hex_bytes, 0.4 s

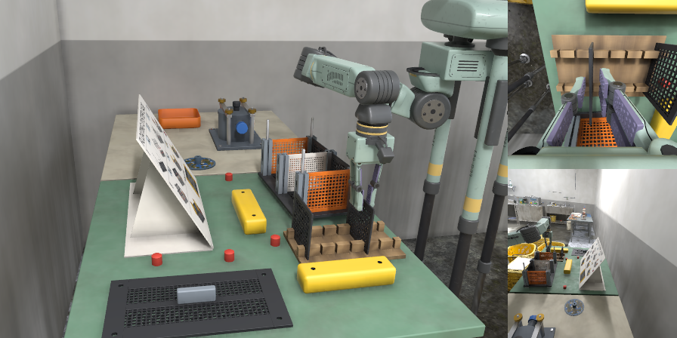R 251 428 963, 0 100 0, -98 0 -21, 20. Base. Camera 549, 1 35 94, 100 -2 0

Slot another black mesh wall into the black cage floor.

80380388C800800800D55800800800
